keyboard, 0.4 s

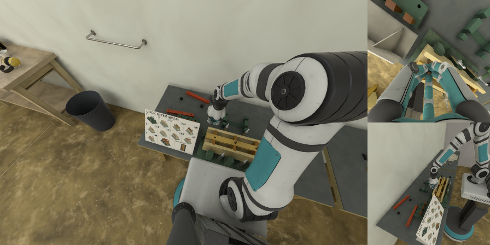R 188 688 415, 0 100 0, 82 0 -58, 5, tips 0 -9 146, 10 -3 146, 6 9 147, -6 9 146, -10 -2 146. Base. Camera 949, 0 86 50, 100 0 0

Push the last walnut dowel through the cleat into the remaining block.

> z31 thumb 0 -1 1 index 1 1 0 middle 1 -1 -1 ring 0 -1 0 little 1 -1 -1 B -40 -89 -0.1
